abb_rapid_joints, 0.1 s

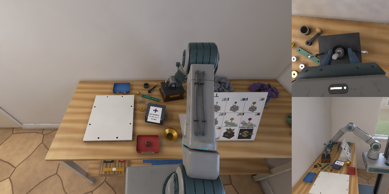R joints 7 52 -5 88 40 20 126, 722 -91 101, 43 7 -90, 15 -99 -1, 48. Torso joints 591. Base. Head -3 49. Camera 2 146 800, 66 -3 -75, -5 -100 0
MoveAbsJ [7.4,52.0,-5.1,88.0,39.7,19.6,126.3], vmax, fine, tool0;
g_MoveTo 48.0;
Set_torso [590.7];
Set_base [0.0,0.0,0.0];
Set_head [-2.9,48.7];

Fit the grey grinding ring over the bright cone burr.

MoveAbsJ [7.2,51.9,-5.1,88.1,39.7,19.6,126.3], vmax, fine, tool0;
